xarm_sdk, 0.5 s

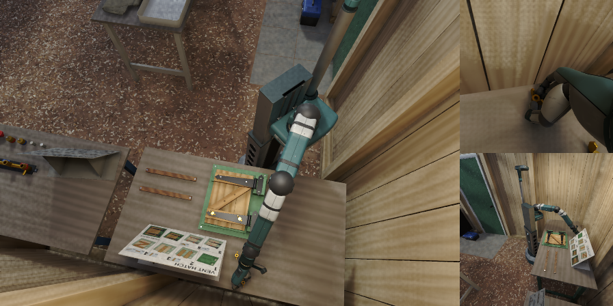R 445 -644 836, 42 -1 -91, -2 -100 0, 9, tips 18 29 106, 18 64 108, 6 43 74. Base. Camera 313 -610 2198, -31 23 -92, 61 80 -1
arm.set_servo_cartesian([444.7, -643.9, 836.3, 179.9, -25.1, -0.9])
arm.set_gripper_position(83)
arm.move_thumb(17.9, 29.5, 106.2)
arm.move_index(17.6, 64.3, 107.6)
arm.move_middle(6.3, 43.4, 74.3)
base.move(0.0, 0.0, 0.0)

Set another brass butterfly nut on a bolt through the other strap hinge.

arm.set_servo_cartesian([444.8, -644.0, 835.9, 180.0, -25.0, -1.0])
arm.set_gripper_position(20)
arm.move_thumb(17.8, 34.4, 106.7)
arm.move_index(18.5, 59.6, 107.9)
arm.move_middle(6.3, 43.6, 73.9)
